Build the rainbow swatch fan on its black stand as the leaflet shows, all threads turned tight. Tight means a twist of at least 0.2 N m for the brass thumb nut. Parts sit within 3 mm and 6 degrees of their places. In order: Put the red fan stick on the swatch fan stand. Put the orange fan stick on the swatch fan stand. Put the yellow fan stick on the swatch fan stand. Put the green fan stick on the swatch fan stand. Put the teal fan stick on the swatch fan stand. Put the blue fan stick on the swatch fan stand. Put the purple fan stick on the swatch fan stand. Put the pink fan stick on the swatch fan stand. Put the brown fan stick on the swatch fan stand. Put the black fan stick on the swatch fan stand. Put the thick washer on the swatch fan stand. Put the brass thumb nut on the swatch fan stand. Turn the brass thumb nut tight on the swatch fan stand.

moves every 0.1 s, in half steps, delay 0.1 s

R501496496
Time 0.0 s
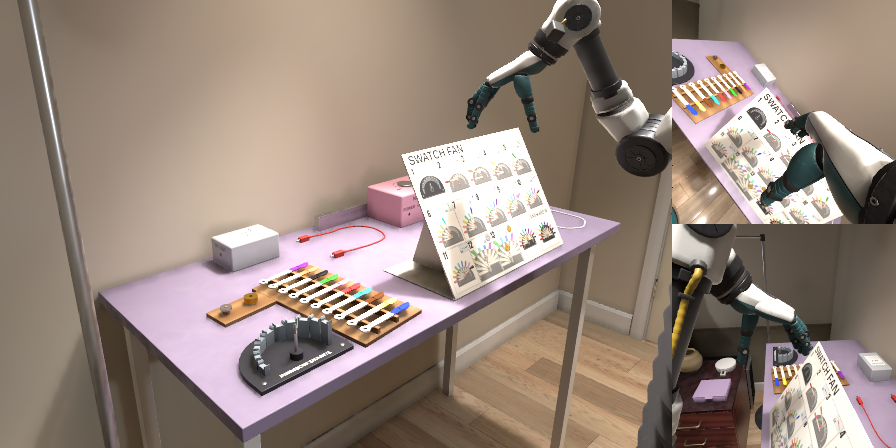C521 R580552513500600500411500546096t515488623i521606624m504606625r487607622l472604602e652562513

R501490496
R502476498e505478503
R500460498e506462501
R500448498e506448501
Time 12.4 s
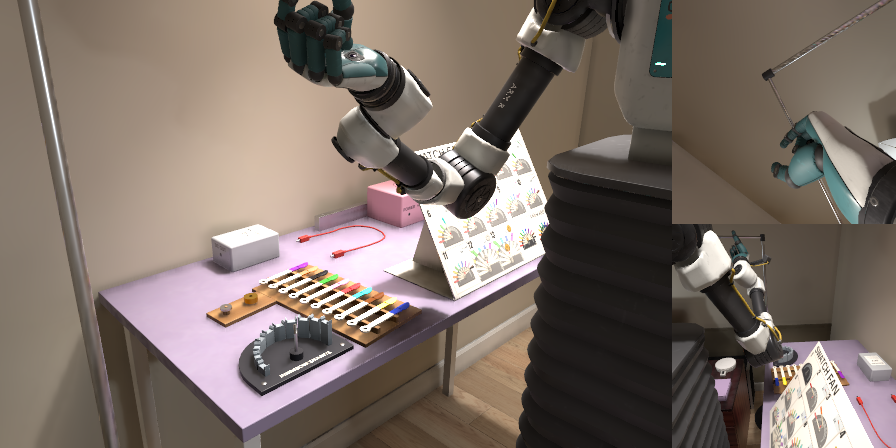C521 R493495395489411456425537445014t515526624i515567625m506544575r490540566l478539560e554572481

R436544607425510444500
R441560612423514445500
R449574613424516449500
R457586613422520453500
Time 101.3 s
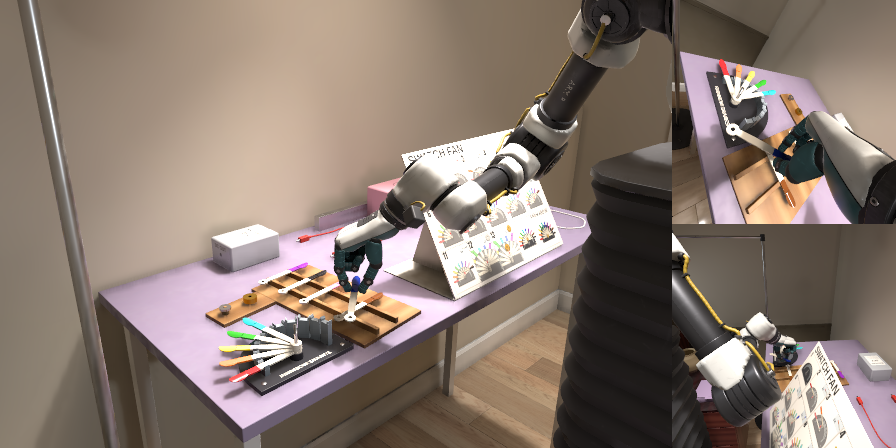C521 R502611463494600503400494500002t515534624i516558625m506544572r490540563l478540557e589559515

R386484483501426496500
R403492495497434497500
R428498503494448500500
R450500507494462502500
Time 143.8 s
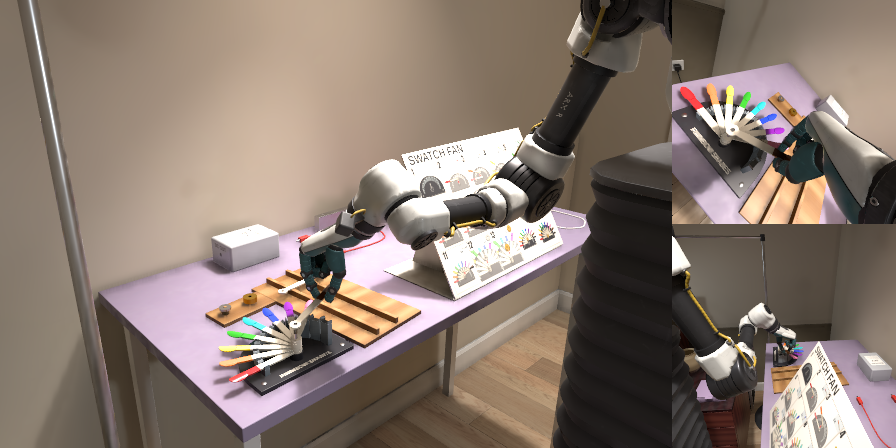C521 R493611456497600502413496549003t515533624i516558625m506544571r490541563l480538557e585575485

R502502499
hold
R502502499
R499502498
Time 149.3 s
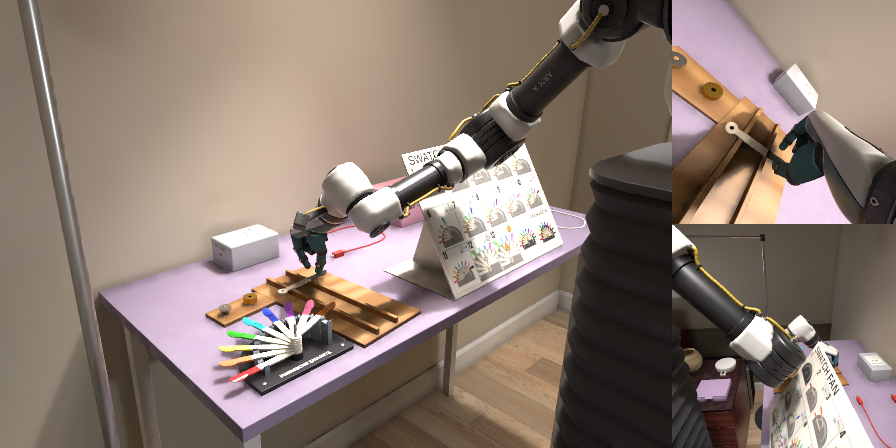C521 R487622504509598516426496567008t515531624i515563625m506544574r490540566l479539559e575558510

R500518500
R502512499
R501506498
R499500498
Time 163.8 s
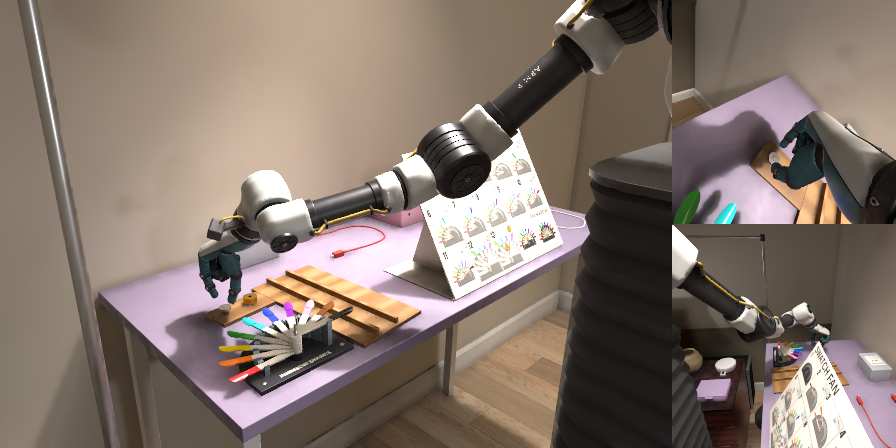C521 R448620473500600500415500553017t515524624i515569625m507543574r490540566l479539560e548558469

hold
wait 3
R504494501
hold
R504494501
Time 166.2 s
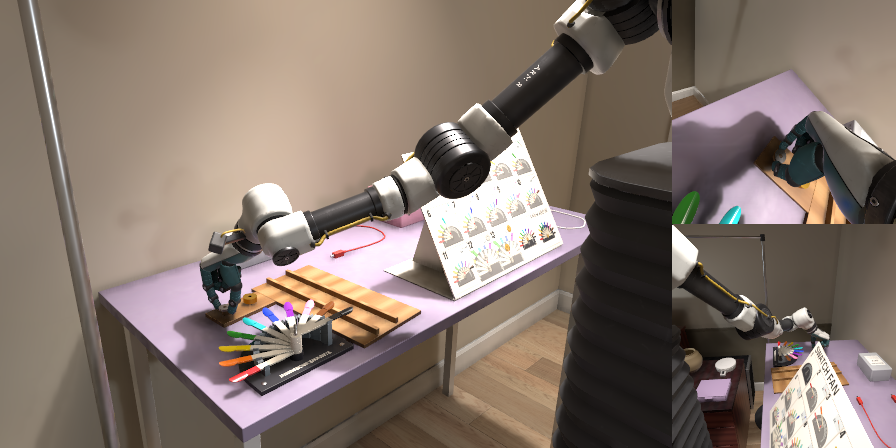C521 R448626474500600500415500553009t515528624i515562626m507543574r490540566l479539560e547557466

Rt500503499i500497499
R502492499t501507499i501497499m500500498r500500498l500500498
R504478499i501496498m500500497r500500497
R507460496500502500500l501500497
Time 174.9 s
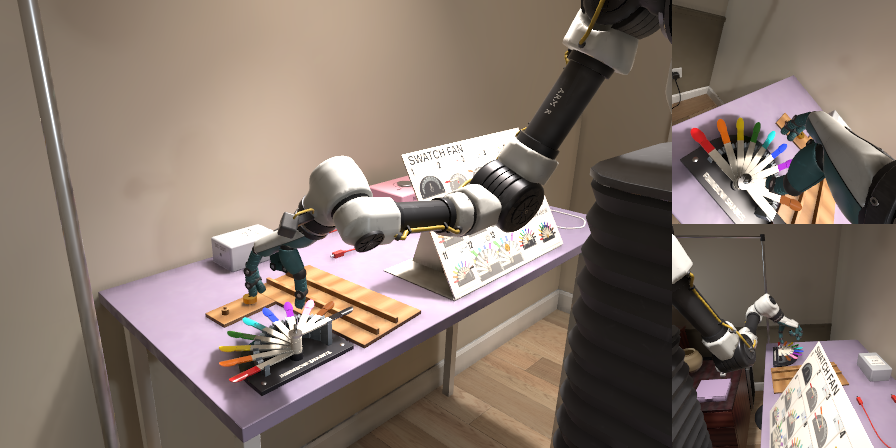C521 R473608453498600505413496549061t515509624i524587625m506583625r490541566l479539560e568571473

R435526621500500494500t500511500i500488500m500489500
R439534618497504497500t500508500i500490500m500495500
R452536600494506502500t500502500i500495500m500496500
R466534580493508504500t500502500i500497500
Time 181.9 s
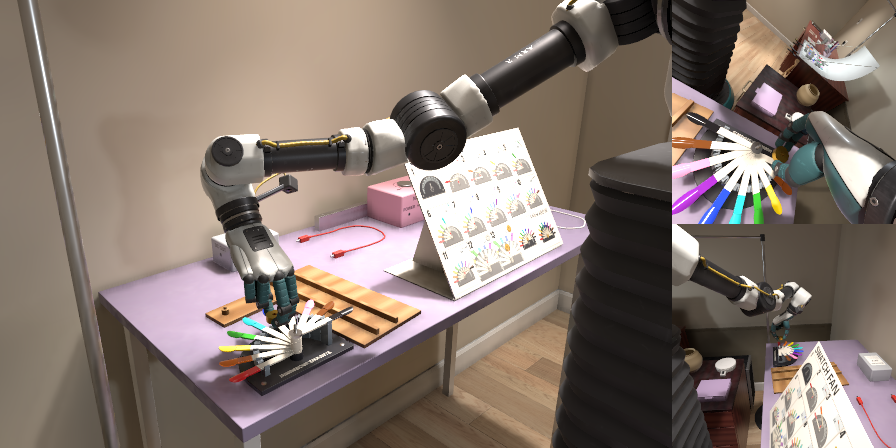C521 R476608433500600500561500421019t515529624i524563625m506564625r490542556l478541551e535542457

R506496500
hold
hold
hold
R504494499
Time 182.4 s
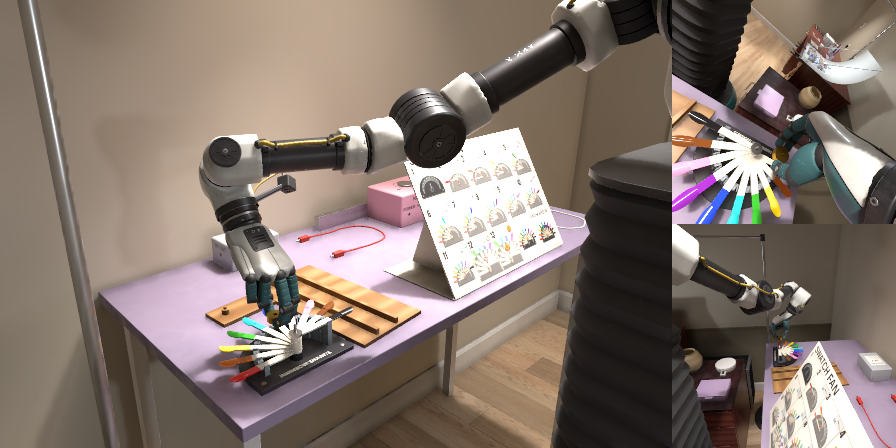C521 R477608434500600500562500421019t515529624i524563625m506564625r490542556l478541551e535542457

hold
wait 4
R507496502
hold
hold
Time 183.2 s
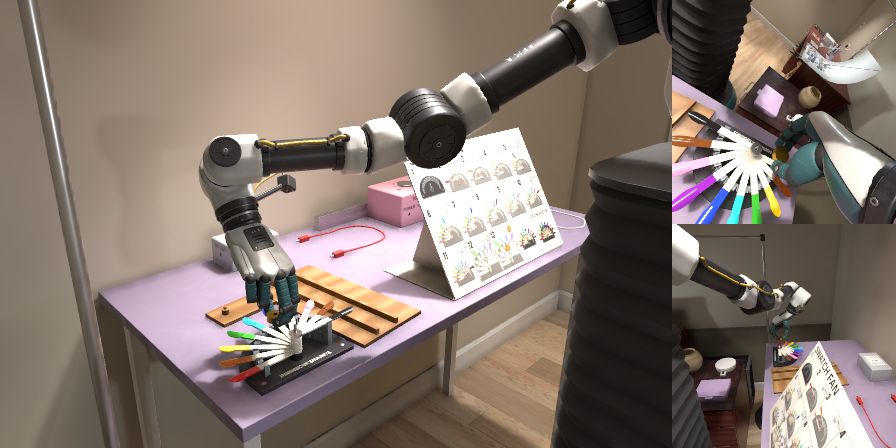C521 R477608434500600500562500421019t515529624i524563625m506564625r490542556l478541551e536543458

hold
R520498513
R535504524
R544506532
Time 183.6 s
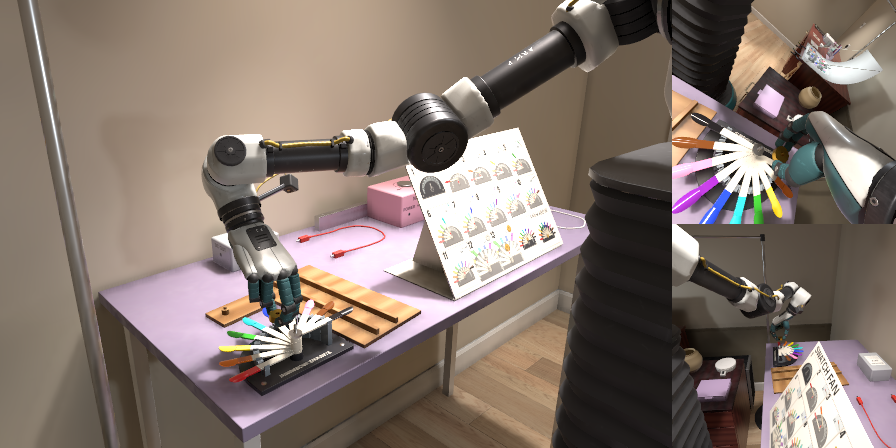C521 R479609436500600500562500421019t515529624i524563625m506564625r490542556l478541551e539548463

R538504525
R524504512
R512504499
R502502493
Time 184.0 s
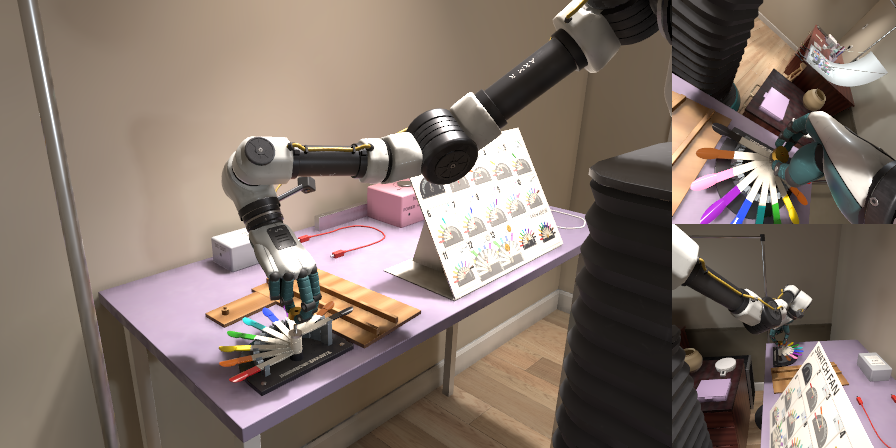C521 R484610439500600500562500421019t515529624i524563625m506564625r490542556l478541551e543553470

R503502495
R503502495
R503500497
R503500497
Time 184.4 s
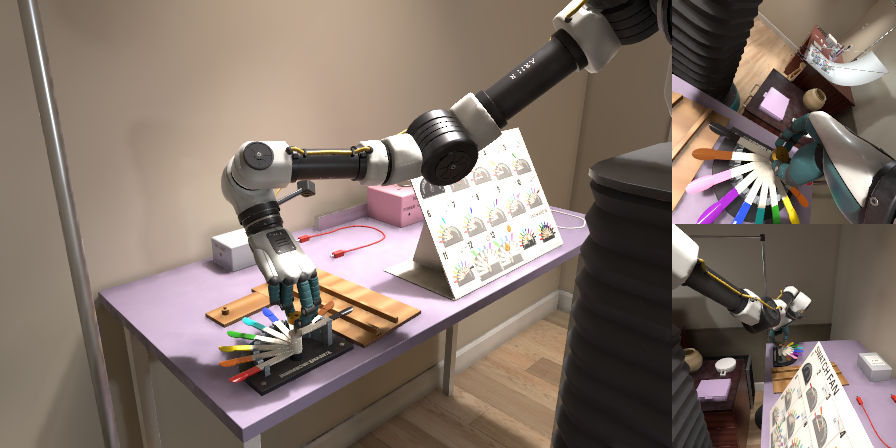C521 R484611438500600500562500421019t515529624i524563625m506564625r490542556l478541551e543552468

R504500499
R504502499
R502504499
R502506499
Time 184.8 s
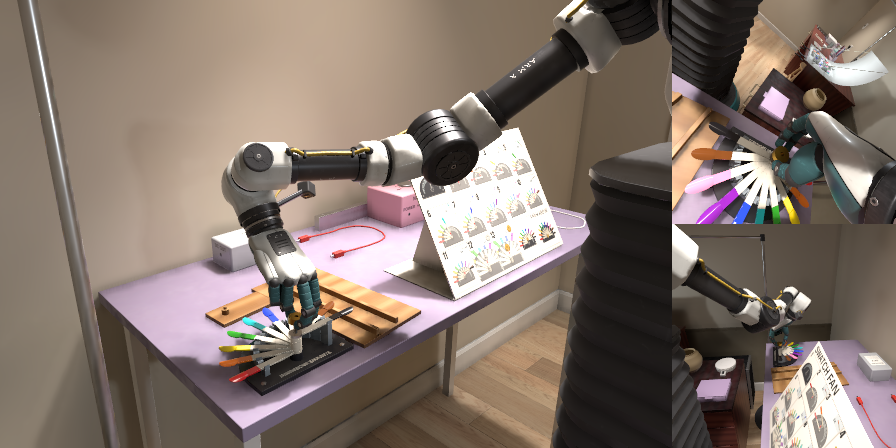C521 R484612438500600500562500421019t516529624i524563625m506564624r490542556l478541551e543552468

R502508499
R504508499
R504508499
R504504501
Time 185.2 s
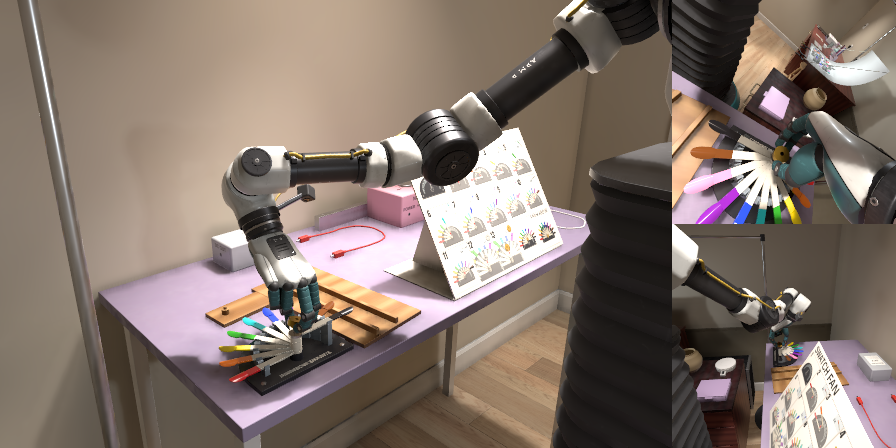C521 R484614438500600500562500421019t515529624i524563625m506564624r490542556l478541551e543552467

hold
hold
Rt503510498r500501500
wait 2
R504496501500528500500t504514497i498492498m500493498
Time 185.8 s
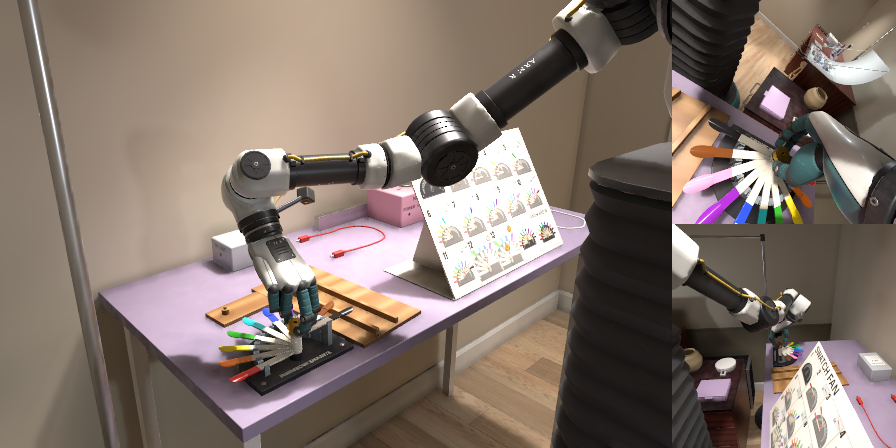C521 R484614438500600500562500421019t514529624i524562625m506564625r490543556l478541551e543552467

R504498501500556500500t504515496
R505496503500586500500
R505496503500602500500i498491497m500492497
R504496501498606501500
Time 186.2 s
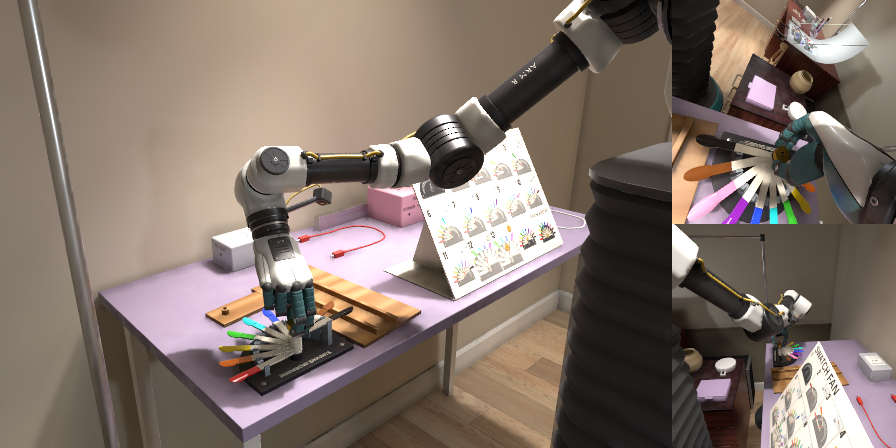C521 R484614438500600501525501403018t515530624i524563626m506564625r490543556l478541551e552558483

R504496499498602501500
R504496499498600501500
R504496499501598502500
R504496499501598502500
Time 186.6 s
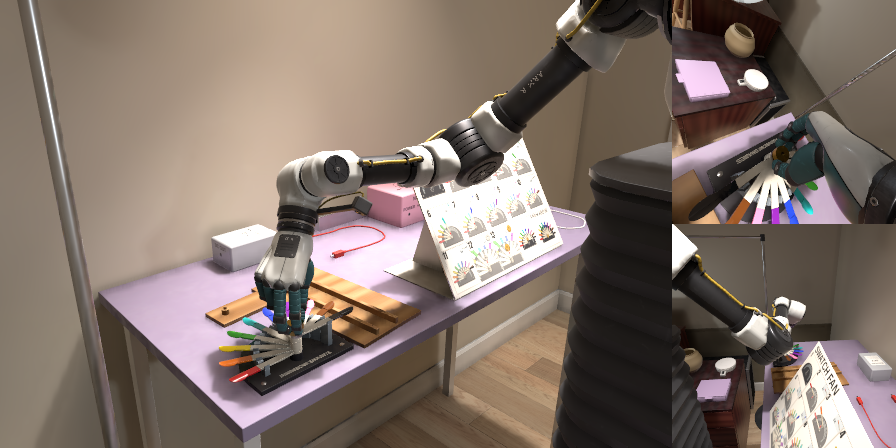C521 R484614438501600500458501409018t516530624i524563626m506564625r490543556l478541551e565562495

R504496499501600502500
R504496501499602502500
R504496501501608502500
R504494501501614502500t501513496
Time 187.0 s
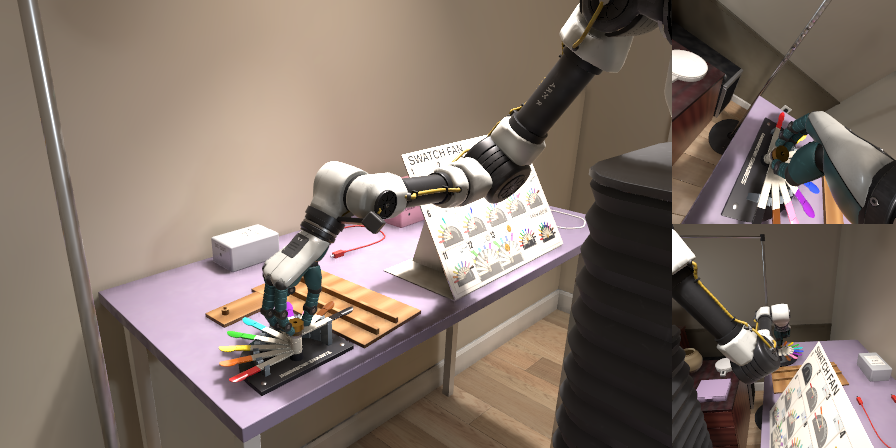C521 R484614438500600499411500455018t517531624i524564626m506564625r490543556l478541551e576571487

R504494501502620499500
R504494501502620499500
R504494501502622499500
R504494501502620501500t499512496i498488496
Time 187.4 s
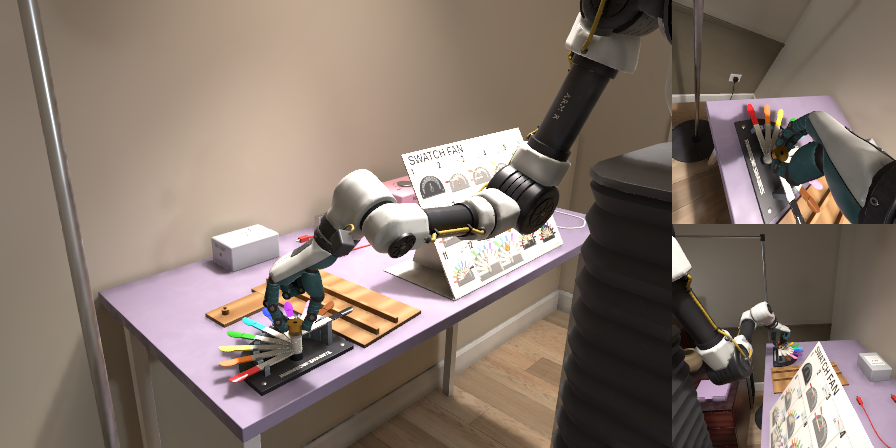C521 R484614438501600499405501532018t517531624i524564626m506564625r490543556l478541551e578576464

R505494503502620501500
R505494503502620499500
R507492502502620499500
R506492500502622499500t498514496i498490497m500494497
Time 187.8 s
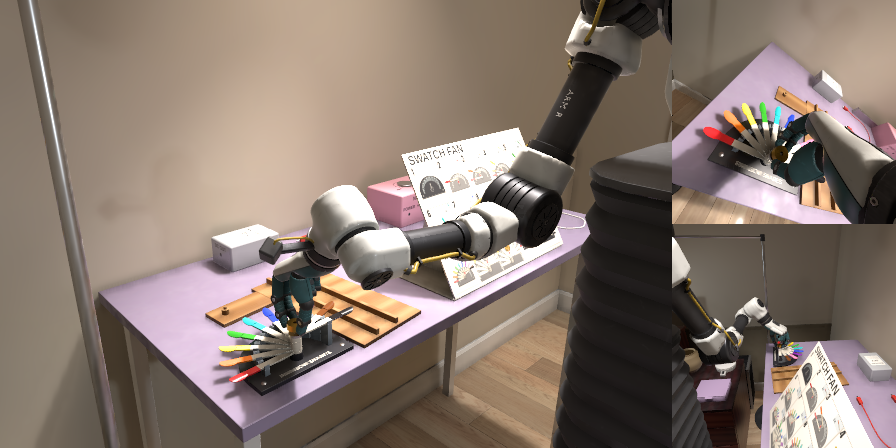C521 R484614438500600499457501590018t517529624i524563625m506563625r490543556l478541551e567570447

R506492500502608499500
R506492500501590498500
R509490502501558498500
R509490502501528498500
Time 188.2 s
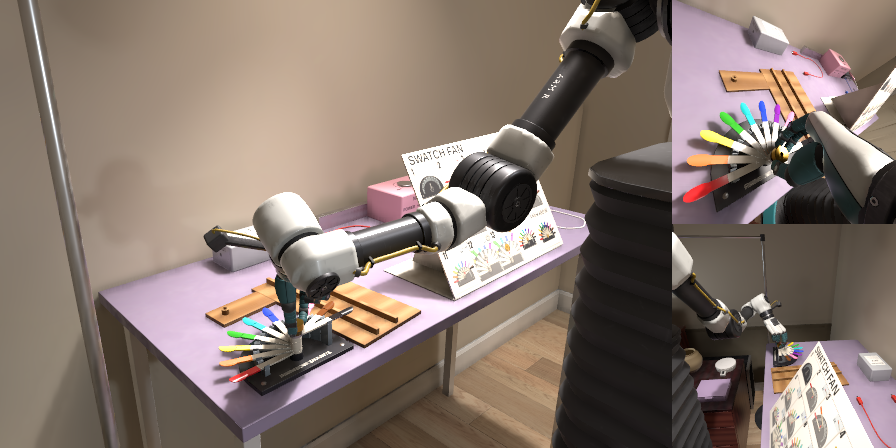C521 R483614438499600500518501598018t516529624i525563625m507563625r490543556l478541551e556561439

hold
hold
R506492500500498500500t499514496i498492498m499496498
R506494500500496500500t499507498i499496499m500498499
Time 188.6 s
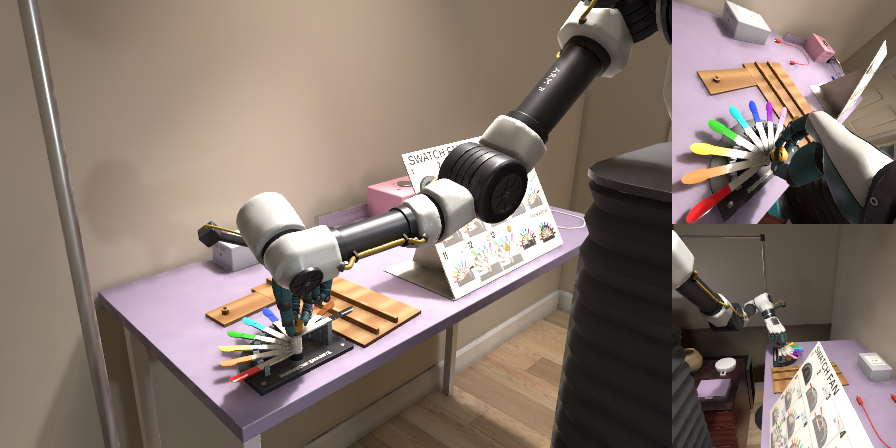C521 R484614438500600500529500596019t516529624i525563625m506562624r490543556l478541551e553558438

R506494500500488500500t500499500i500501500m500501500
R506494500500478500500t500497500i500502500m501503500
R504494501500456500500t500496500i500504500m500505501
R502496501500434500500t499494500i500508500m500508501r500498502l500499502
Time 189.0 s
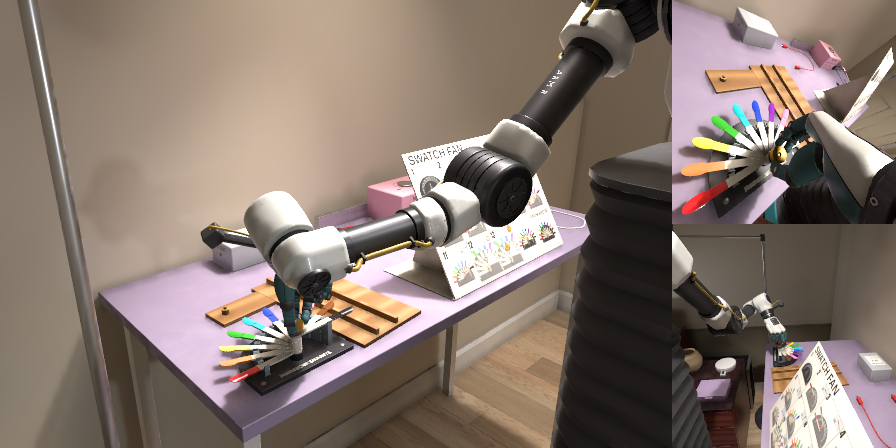C521 R484614438500600500514500599024t516526624i525565626m507564624r490543556l478541551e557562440

R500498500500408500500i499507500r500499504l500499503
R500498500501388502500t499498500i499504500r500497505
R502496501501378502500m500502500r500499507l501498503
R502494501501376502500l501499505
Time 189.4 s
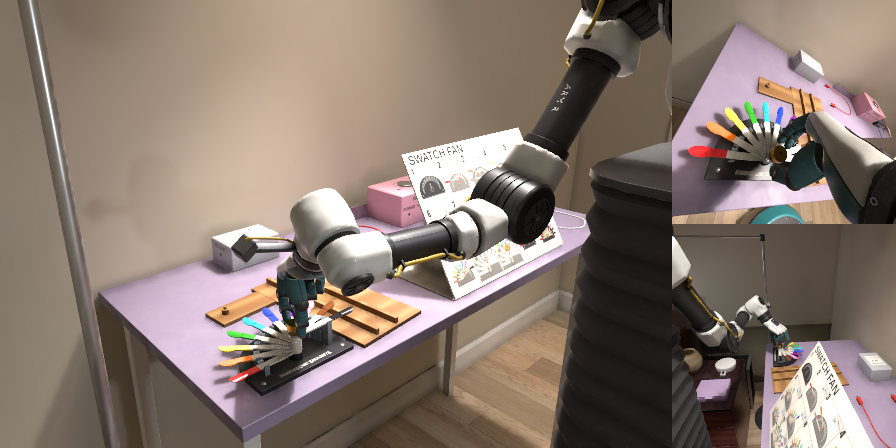C521 R484614438500600500447500585035t515522624i524572626m507571625r490540562l478540555e571573450

R500496500500374500500
R500496500500372500500r500500502
R500496500499374502500
R501496498498376501500l500500501
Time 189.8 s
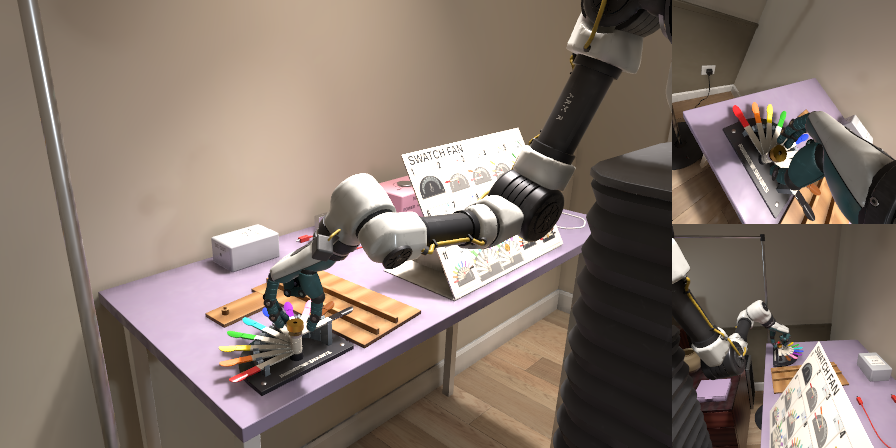C521 R484614438501600501401500516035t515522624i524572626m507571625r490540566l479539559e579576471

R501496498498380501500
R501494498498386501500
R501496498498394499500
R499496498498400499500
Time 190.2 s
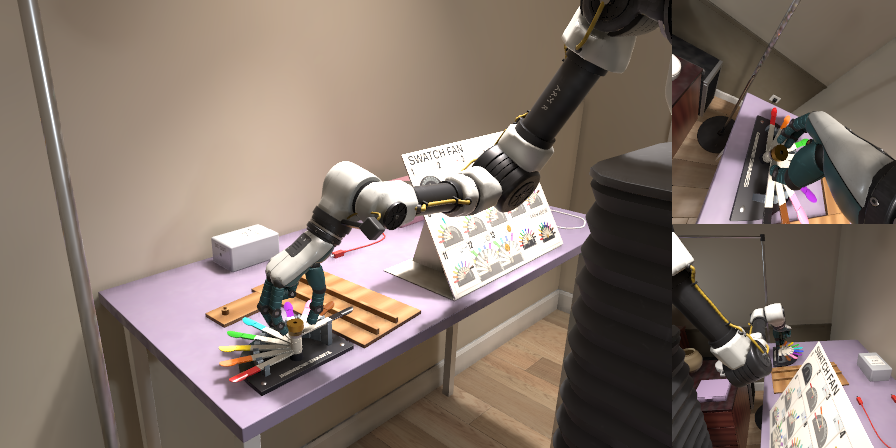C521 R484614438500600502414501449035t515522624i524572626m507571625r490540566l478539560e575571488

R499496498498404499500
R499494498498404499500
R499492498498404499500
R499494498498400499500
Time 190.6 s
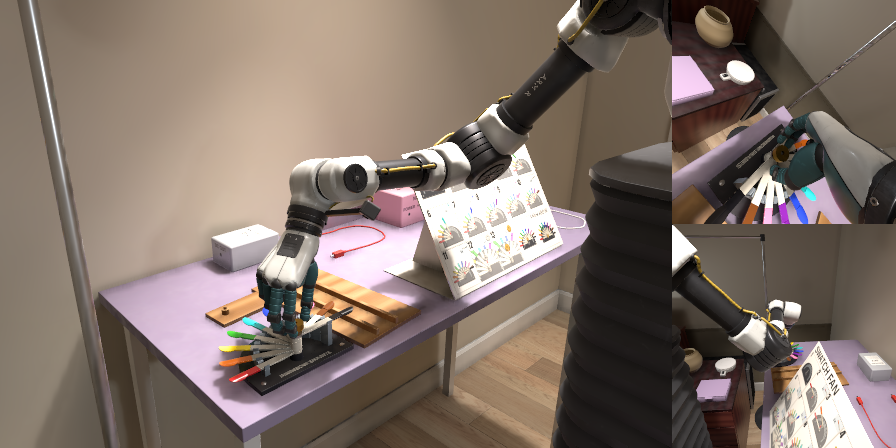C521 R484614438499600502471501404035t515522624i524572626m507571625r490540566l478539560e561561493

R499494498498396499500
R501494496499394496500
R501494498499396496500
R503494497499400498500
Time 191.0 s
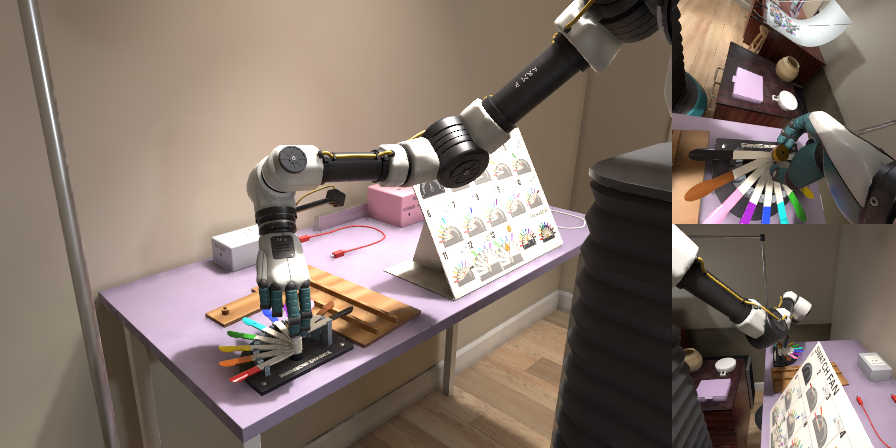C521 R483614438499600500540501408034t515522624i524572626m507571625r490540566l478539560e548556476

R505492497499412498500
R505492497501426498500
R506492498501440498500
R508490498501462498500
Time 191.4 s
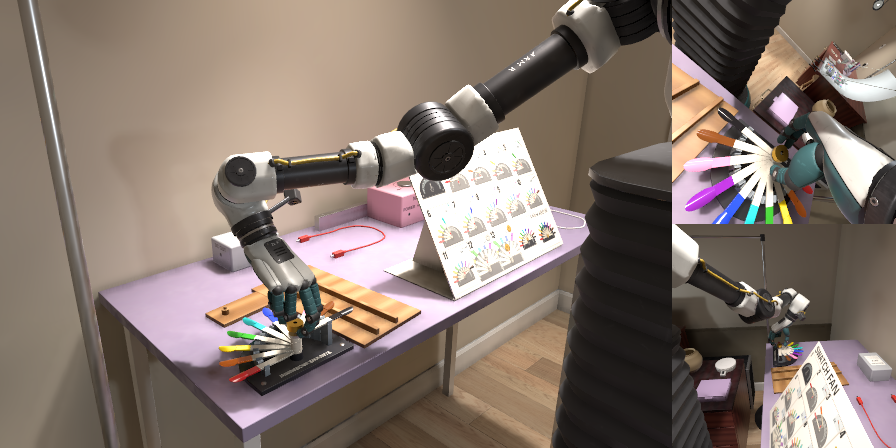C521 R483615438499600499580500440034t515522624i524572626m507571625r490540566l478539560e537544456

hold
hold
R507494502
hold
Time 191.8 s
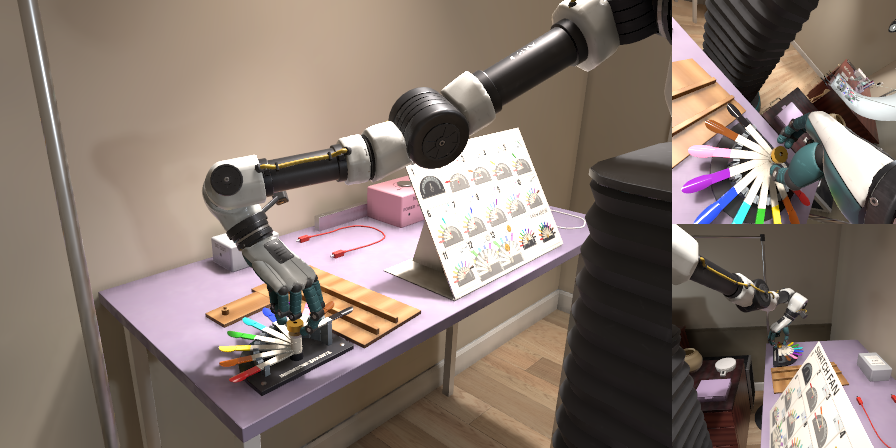C521 R483614438500600500584500446034t515522624i524572626m507571625r490540566l478539560e535541452

Rt500505500i500494500m500495500
R508496500
R510496499t500505500i500494500
Rt500505500i500494500m500495500
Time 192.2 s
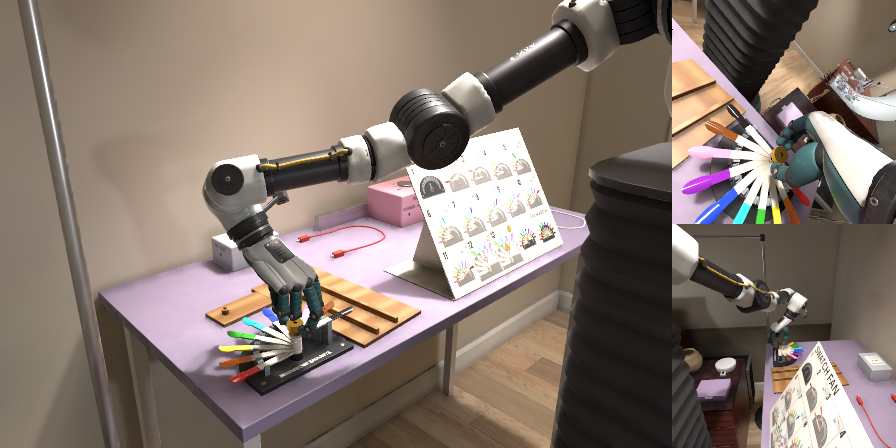C521 R484614438500600500584500446026t515526625i524566626m507567625r490540566l478539560e536543453

Rt499500500i500494500m500495500
Ri500494500m500495500
R504496499501514502500t500500499i500494499m500498500
R504496501501540502500t501507498i500498499
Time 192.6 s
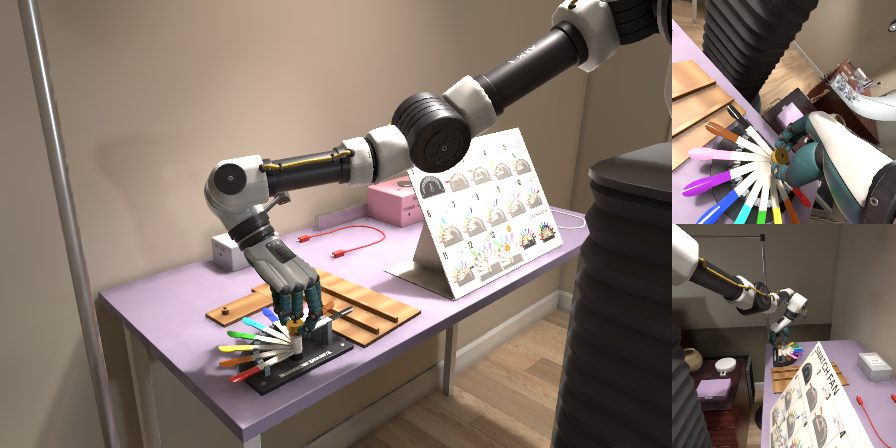C521 R484614438500600500583500444022t515525625i524561626m507562625r490540566l478539560e537545455

R503496503501568502500t501514497i499496498m499497498r500501498l501500498
R501496504500588500500t502519496i498494498m499494497r500500497
R500496500498598501500t502516496i498493497m499491496l501500497
R502494499498604501500t502513496i498492497r500500497
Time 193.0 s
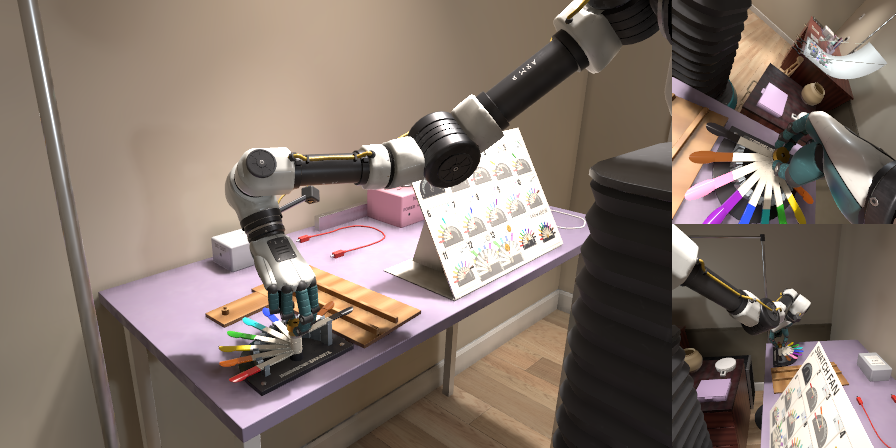C521 R484614438500600501543501410017t515531624i524561626m506564625r490540564l479539558e547556474

R502494499498608501500r500500497l501500497
R500496500498606501500i499491497
R500496500499602502500t501512497r500500497l500500498
R501494502499598502500m500490496l500500498
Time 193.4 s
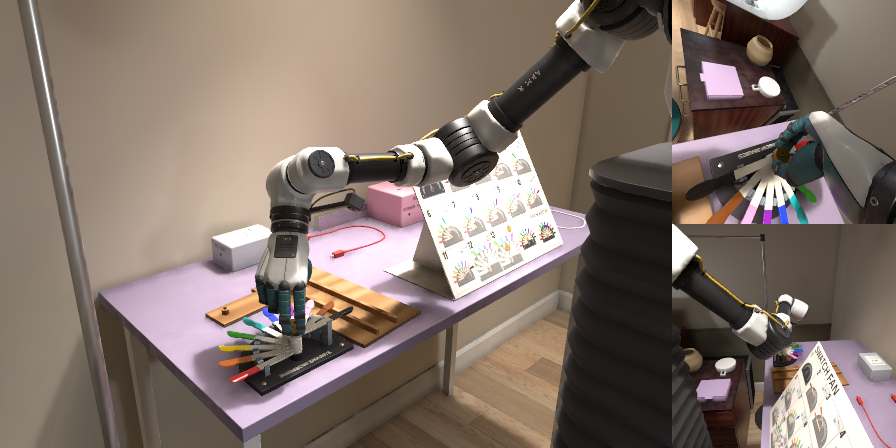C521 R484614438501600501474501404017t515530624i524561625m506564625r490540561l479539555e561560493

R501494502499596502500
R499496502501596502500m500489496r500501497l500501498
R501496504501598502500
R501496504502604501500
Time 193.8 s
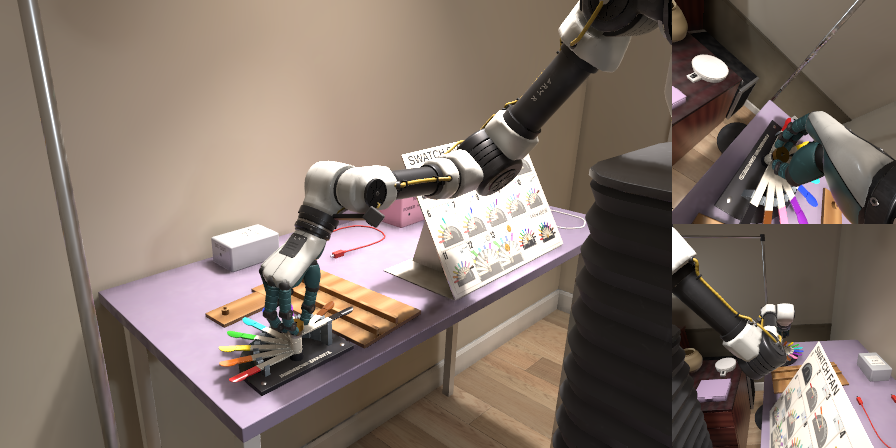C521 R484614437501600499421500439017t515530624i525561625m507565626r490541557l479540552e572567492

R501496504502608501500
R502496506502616501500m499489495r500501499l500501499
R503496505502624501500
R503496505504630501500
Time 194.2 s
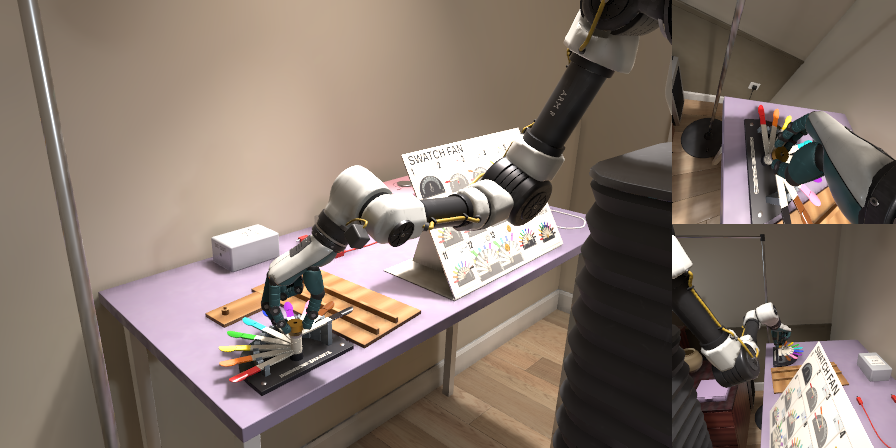C521 R484614437500600498401501511017t517530624i525562625m506564625r490541556l478541551e579576474

R505496505504632499500t498512496i497490497r499502499
R505496505504632499500
R505496505504630499500
R507496504504630499500
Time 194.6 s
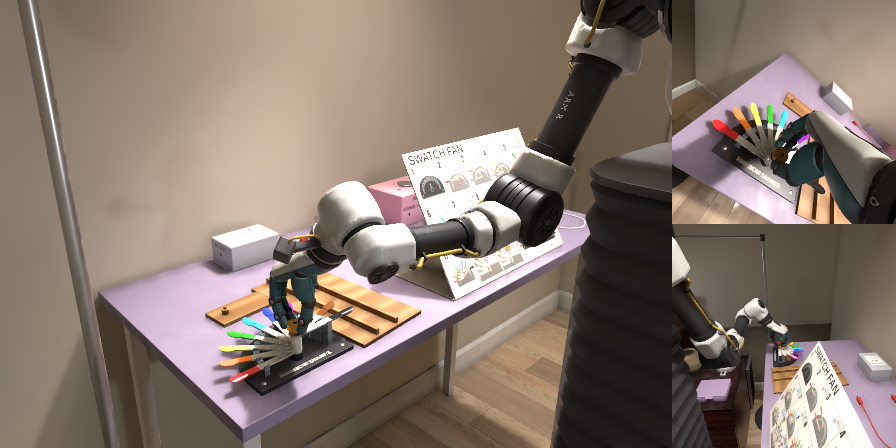C521 R483614438500600499445501583018t517529624i524561625m506563625r490543556l478541551e571573451

R509496504502630499500t497514496i498492497m500492497
R509494502502616499500
R509494502503594497500
R511494501503560497500
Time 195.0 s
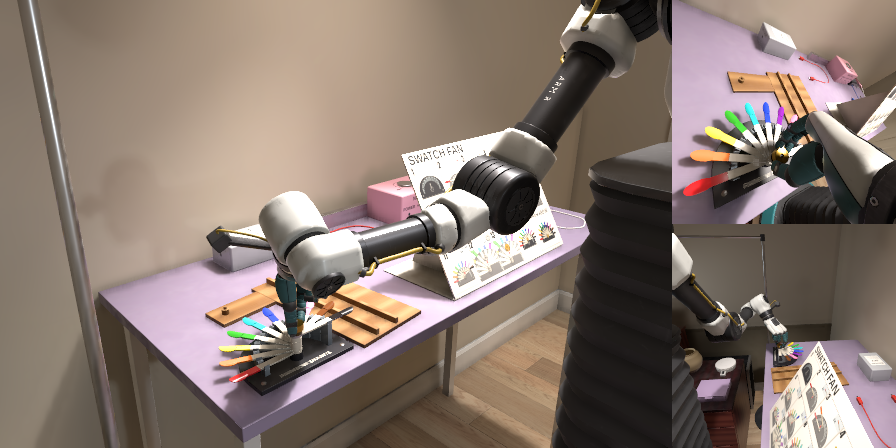C521 R483614438499600500519501598018t516528624i523560625m506562625r490543556l478541551e555561439

hold
hold
hold
Rt499509498i500496499m500496498
R508494500499496498500t500502500i500499500m500499500
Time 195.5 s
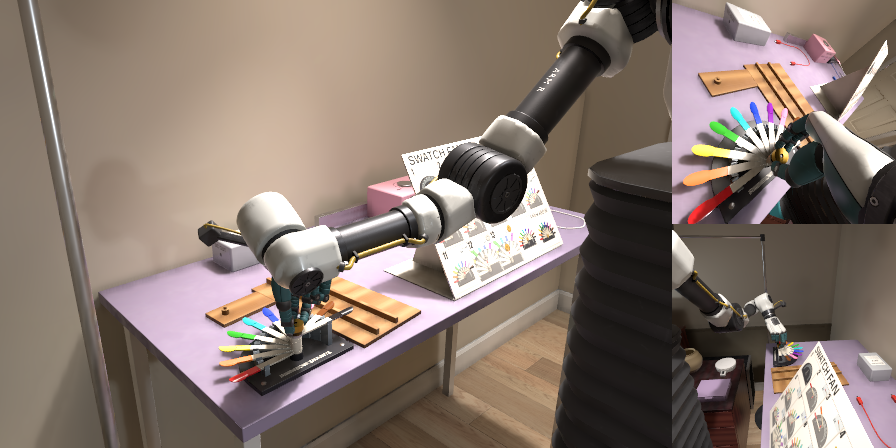C521 R483614438499600500530500596018t516528624i523560625m507562625r490543556l478541551e553558438

R508494500499488498500t500498500i500502500m500502500
R508496500501476498500t499497500i499504500m500504500
R506498498502456499500t498494499i500510500m500508500r500499501l500499501
R504498499500434500500t498495499i500511500m500507500r500499502l501498503
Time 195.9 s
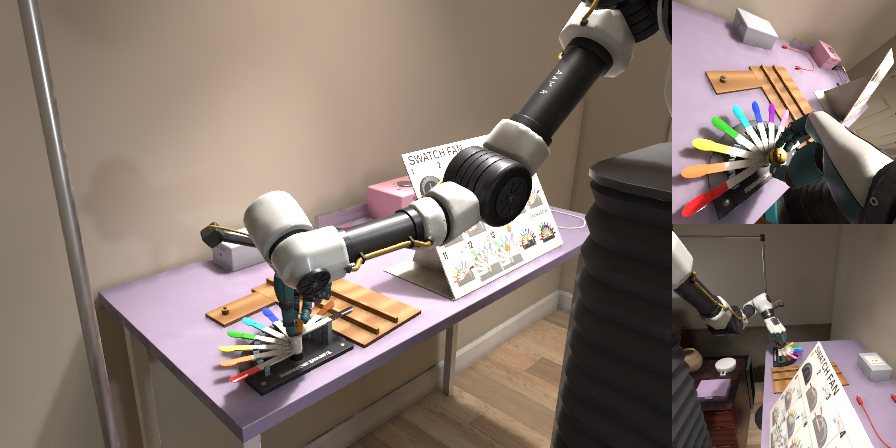C521 R484614438500600500514500599027t516524625i523565625m507566625r490543556l478541551e557562439

R502498499500408500500i500507500r500498506l501498505
R502496499500388500500t499500500m500502500r500499504l501499503
R502496501500378500500t500502500r500497504l500500502
R502496501501376502500r500498503l500500502
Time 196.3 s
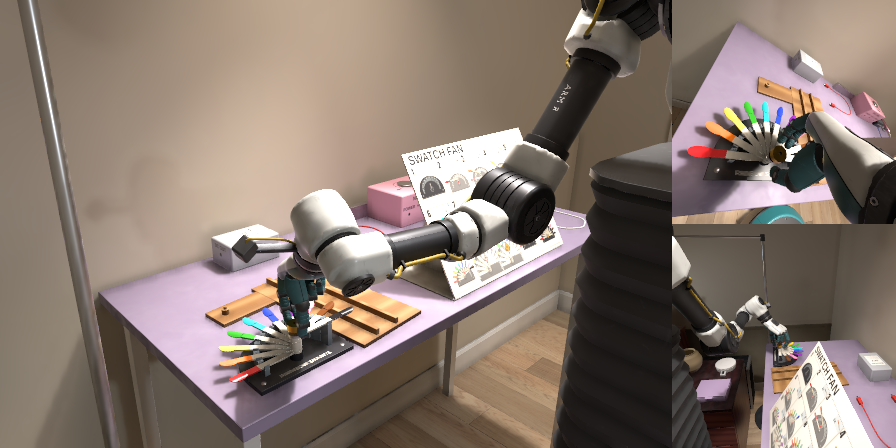C521 R484614438501600500447500585035t515521624i523572625m507571625r490541561l479539555e571573450

R502496499501376502500r500499503
R500496500501374502500
R500496500498374501500r500500502l501500502
R502496499498374501500r500500502
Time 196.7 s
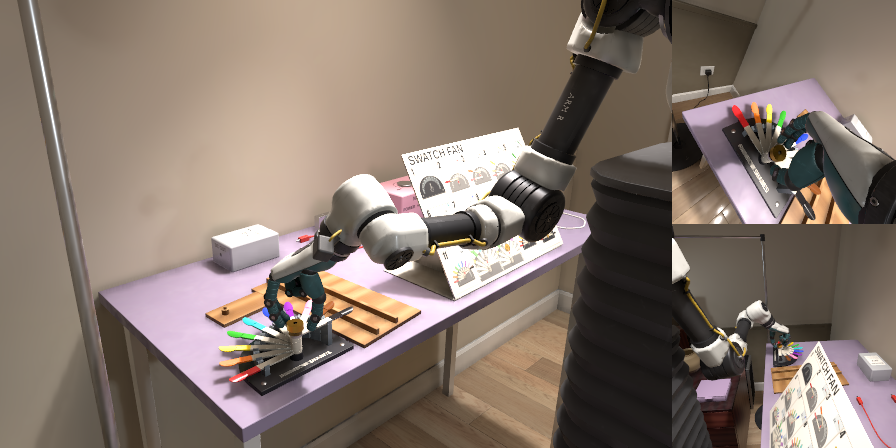C521 R484614438500600501401500516034t515522624i523572625m507571625r490539564l478539558e579576471

R501496498498380501500
R501496498498386501500r500501501l500500501
R499496496498394499500
R499496498498400499500
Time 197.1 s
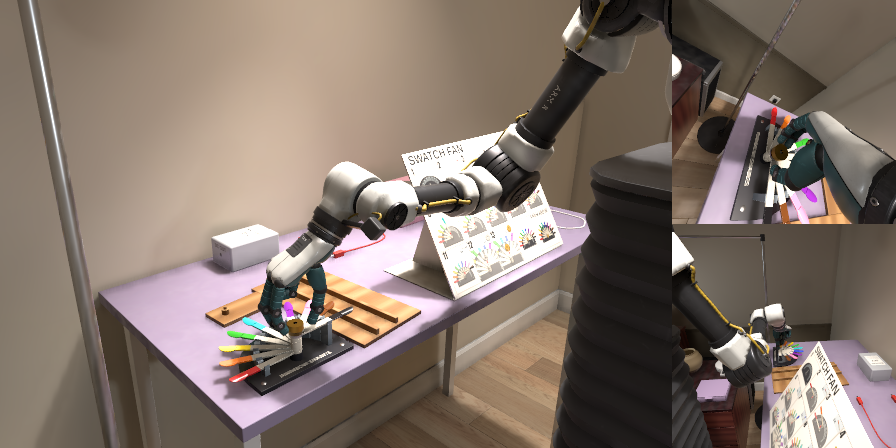C521 R484614438500600501414500449034t515522624i523572625m507571625r490540566l479539559e576571488

R499494498498404499500
R499494498498406499500
R499494498498404499500
R499496498499402498500
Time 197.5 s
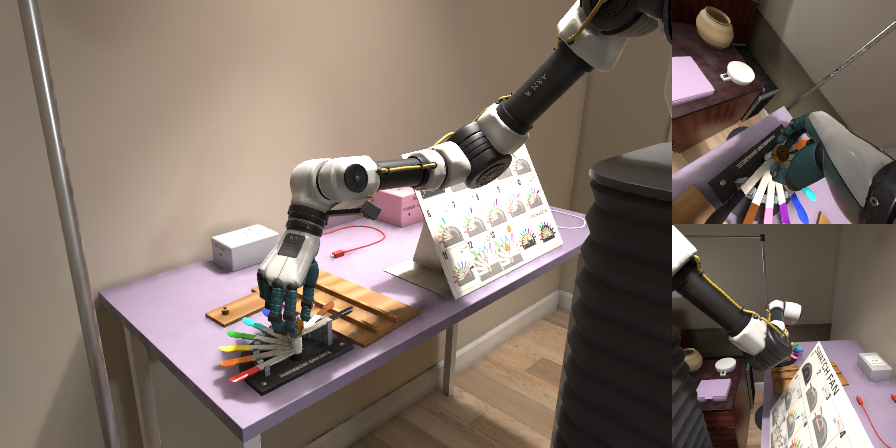C521 R484614438499600501471501404034t515522624i523572625m507571625r490540566l479539559e562561494

R499494498499396498500
R501494498499394498500
R501494498499396498500
R503494497499400498500
